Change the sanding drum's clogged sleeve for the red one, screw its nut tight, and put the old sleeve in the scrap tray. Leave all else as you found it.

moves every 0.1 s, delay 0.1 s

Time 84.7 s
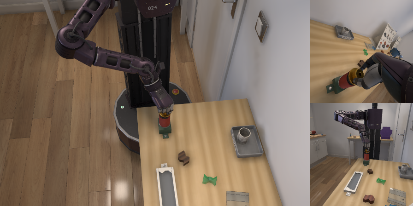C555 R507748421500600500567500426013t515521604i512555605m506538552r491536547l482535543e429678442

R500500501
R500501502t500522493
R500502502
R501503502
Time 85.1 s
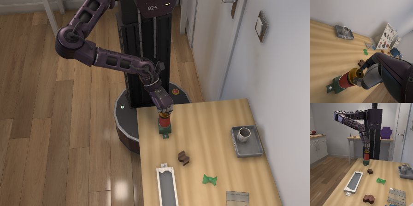C555 R507749422500600500567500426013t514521604i512556605m506538552r491536547l482535543e429678442

R501505501
R501505501
R500504501
hold
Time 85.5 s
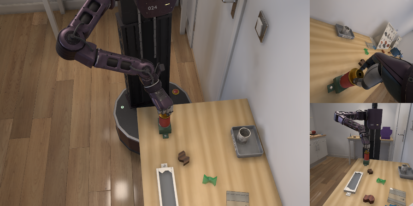C555 R507751422500600500567500426013t513521604i512555605m506538552r491536547l482535543e429680442

hold
R501500501500505501500t501517495i503483495
R501499500500512501500t500506499i501494499
R501499500500525500500t501500500i500501500e512507496
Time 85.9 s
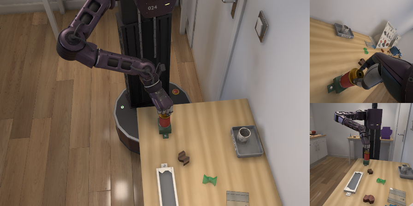C555 R507751422500600500561500421014t513520604i513556606m506538552r491536547l482535543e430681441

R501499500499537500500t501500500i500500499
R500500501499543500500i500499500e531505490
R502500502500544500500t500504500i500497500m500499510r500498508l501498507e544488486
R502501502501547501500t501512498i502489498m500499509r500498507l501498506e563460483
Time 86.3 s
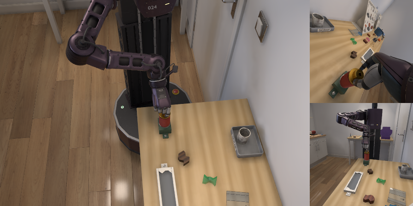C555 R507751422501600500517500402017t513518605i512558606m506538553r491536547l482535543e437683439

R500500501500552501500t502520495i503480494m500499505r500499503l500499503
R497499500499557502500t502520494i504477492m500500497r500500498l500500498e576451498
R497498501500559501500t502516496i502482494m500500497e564469505
R498498502500559501500t501512497i500487496m500500497r500500498l501501498e551484508
